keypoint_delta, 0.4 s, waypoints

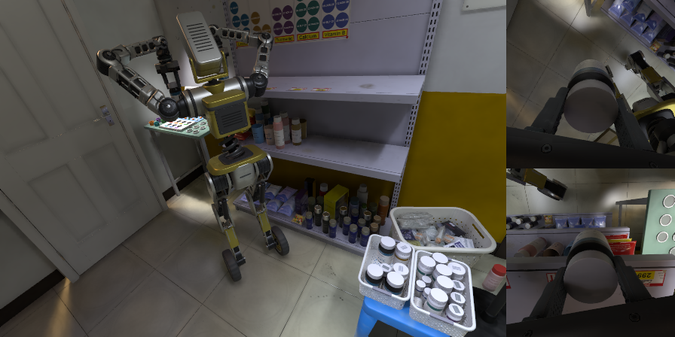R -224 242 1500, 0 100 -1, -92 0 39, 56. L -472 248 1320, 0 100 1, 98 0 -22, 56. Base. Camera 1448, -8 53 84, 99 15 0

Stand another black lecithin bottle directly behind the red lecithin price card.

R507494586454501470547501532 L500499499490500503510500499 B500500500
